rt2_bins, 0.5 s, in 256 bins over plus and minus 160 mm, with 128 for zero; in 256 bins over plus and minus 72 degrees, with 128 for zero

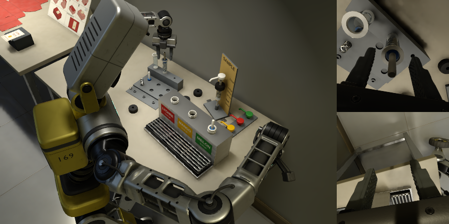R 449 -340 244, 0 0 -100, -96 -29 0, 50. L 481 467 162, 0 1 -100, 83 -56 0, 50. Base. Camera -2 -694 1062, 28 64 -72, 92 -40 0

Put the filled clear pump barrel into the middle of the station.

0 128 128 128 128 128 128 140 128 128 122 128 128 128 185 128 128 128
